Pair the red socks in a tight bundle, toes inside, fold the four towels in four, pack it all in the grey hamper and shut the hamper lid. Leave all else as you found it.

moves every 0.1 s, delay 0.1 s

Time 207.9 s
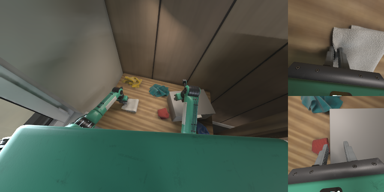C558 R568669354494594534597497525040e559652250 L451724366515599497597484482007e413639285 E503558

L503502497
hold
L502502498
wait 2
L503496498500500498500
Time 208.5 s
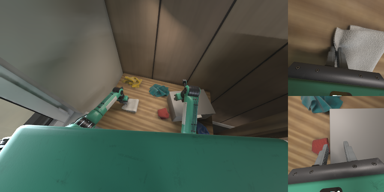C558 R568669354495594534597497525040e559652250 L452724366515599497597484482006e413640285 E503558

L505491497499500497500
L506487497499500496500
L505484498499500496490
L505483498499500496500
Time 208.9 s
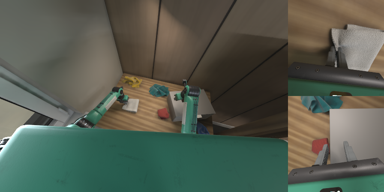C558 R568669354495594534597497525040e559652249 L453721365519598496597481482006e412640284 E503558

L505485498499500496500
L504491498500500497500
hold
L500499499
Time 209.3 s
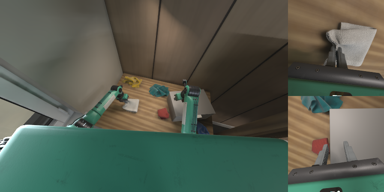C558 R568669354494594534597497525040e559652249 L455716365524597496596476483005e411640283 E503558

hold
hold
hold
L505490498
L510481498
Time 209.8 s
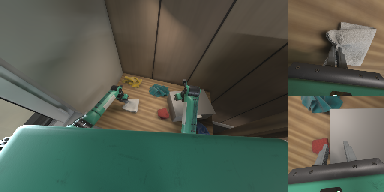C558 R568669354495594534597497525040e559652249 L455716365524597496595476483005e410640283 E503558

L513477497
L514479496
L516481496
L518482496
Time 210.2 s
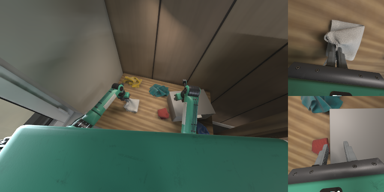C558 R568669354494594534597497525040e559652249 L460707364524597496596476483005e410640282 E503558

L520483495
L522485495
L522490495499500499500
L521494495499500497500
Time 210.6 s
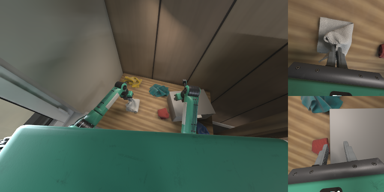C558 R568669354495594534597497525040e559652249 L469701363524597496595476483005e413641282 E503558

L519501495499500495500
L517506496499500492500
L510509497499500491500
L504510499498500490500
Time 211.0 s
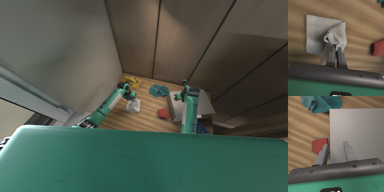C558 R568669354494594534597497525040e559652249 L476702362531595494593468483005e416642282 E503558

L495513500498500489500
L489515502498500489500
L486516502499500489500
L487515502499500489500
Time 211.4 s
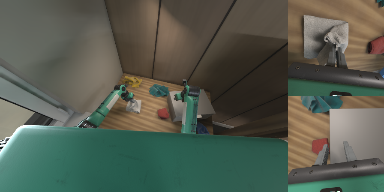C558 R568669354494594534597497525040e559652249 L474708362545589491588454484005e417642281 E503558

L488515501498500490500
L490513501499499492500
L491512501499499493500
L492512501499500494500
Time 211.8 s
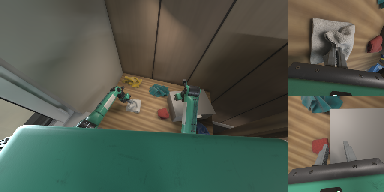C558 R568669354495594534597497525040e559652249 L469714363556582490581443486004e416642282 E503558

L493511502499500494500
L494510501499500494500
L496507499
L498502499
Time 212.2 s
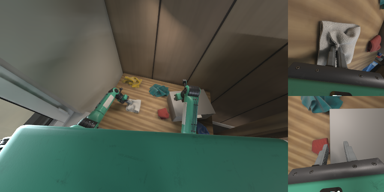C558 R568669354495594534597497525040e559652249 L466719363563577488576436487004e418641285 E503558

hold
hold
hold
L497496500
L494494500
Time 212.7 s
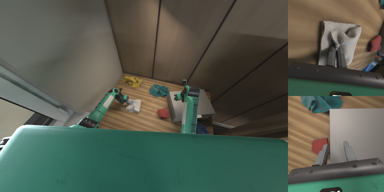C558 R568669354494594534597497525040e559652249 L466720363563577489576436486004e418641285 E503558

L492496501
L493499500500500499510
L495501500500500499503
L497502500500500500507
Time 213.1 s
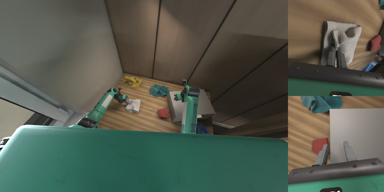C558 R568669354495594534597497525040e559652249 L463719364563577488576436487012e416640285 E503558

L502500499
L505496498500500500512
L506494497
L503491498
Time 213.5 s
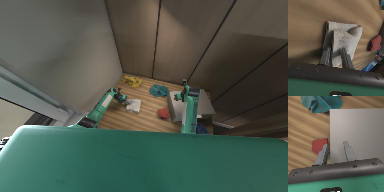C558 R568669354495594534597497525040e559652249 L463719364563577488575436487030e416640285 E503558

L496487500
L488483502
L485482502
L486482501501500502507
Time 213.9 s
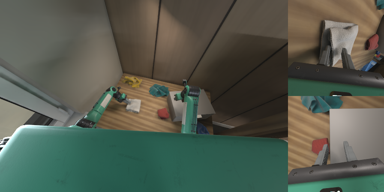C558 R568669354494594534597497525040e559652249 L462714364563577488575436487030e414640284 E503558

L491483501502500508500
L495485501503500514507
L498486502503500516500
L498488503503500517507
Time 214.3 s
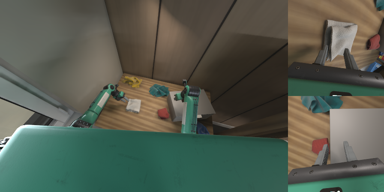C558 R568669354495594534597497525040e559652249 L457708365555583490582444485043e409640282 E503558

L499489504503500517500
L500490504503500516500
L501493502502500510500
hold
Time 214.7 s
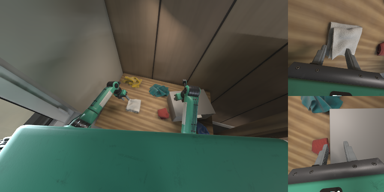C558 R568669354495594534597497525040e559652249 L457703367533594494593466483050e408639283 E503558

hold
hold
L512506489501500506509
L524512480502500513519
